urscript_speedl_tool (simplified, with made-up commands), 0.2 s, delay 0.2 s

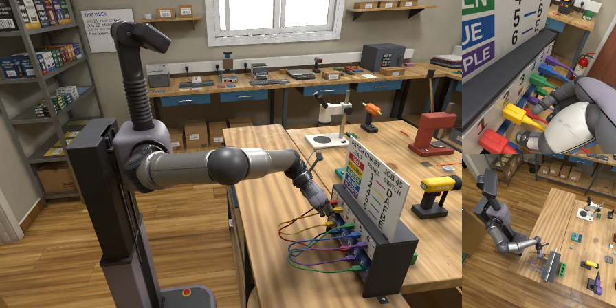R 283 573 677, 57 82 7, 11 0 -99, 14, tips 12 21 104, 12 59 105, 6 36 62, -8 34 56. Base. Camera 737, -2 47 88, 100 4 0

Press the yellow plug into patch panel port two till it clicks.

speedl(in_tool([0.007, -0.002, -0.044, 0.00, 0.00, 0.00]), a=5)
rq_move(191)
set_thumb([0.000, -0.045, 0.000])
set_index([0.000, 0.039, 0.000])
set_middle([0.000, 0.000, 0.000])
set_ring([0.000, 0.000, 0.000])
set_base([0.000, 0.000, 0.00])
